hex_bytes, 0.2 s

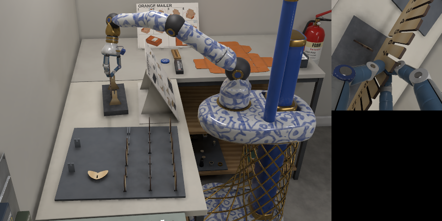R -266 834 1658, -11 91 -40, -96 -20 -19, 0, tips 0 -11 145, 4 2 146, -5 1 145. Base. Camera 1030, 0 53 85, 100 -1 0

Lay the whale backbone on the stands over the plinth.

69D7617B482C7F67EFAFB800800800800800800800800800800800800
